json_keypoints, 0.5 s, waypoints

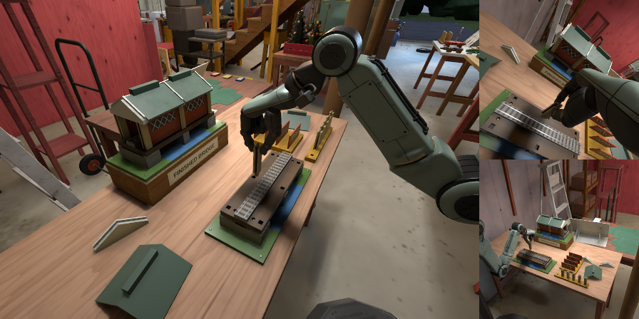R 371 398 204, 1 0 -100, 68 74 0, 1, tips 21 43 148, 24 71 150, 8 54 76, -13 51 67. Base. Camera -82 532 508, 79 -15 -59, -17 -98 2
{"arm": {"points": [370.4, 398.5, 324.4, 364.5, 390.5, 204.4, 378.5, 405.8, 204.4], "thumb": [20.7, 42.5, 147.8], "index": [24.4, 70.7, 149.6], "middle": [8.2, 54.1, 76.2], "ring": [-13.5, 51.4, 67.3]}, "base": [0.0, 0.0, 0.000]}

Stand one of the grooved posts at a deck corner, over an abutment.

{"arm": {"points": [310.3, 481.9, 306.7, 305.0, 473.6, 186.7, 318.0, 488.8, 186.7], "thumb": [26.9, 69.8, 136.7], "index": [26.2, 44.4, 138.0], "middle": [8.2, 53.3, 76.7], "ring": [-13.5, 51.4, 67.2]}, "base": [0.2, 0.0, 0.000]}
